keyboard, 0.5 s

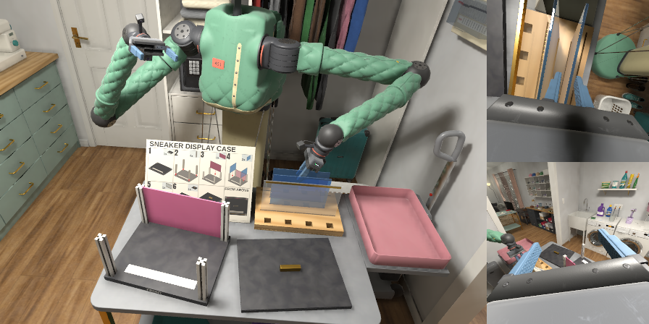R -262 364 1060, 58 7 -81, -79 -20 -58, 110. L 266 792 996, -40 92 1, 6 2 100, 26. Base. Camera 1767, 3 59 80, 100 -5 0

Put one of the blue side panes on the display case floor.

R> w1 L> x26
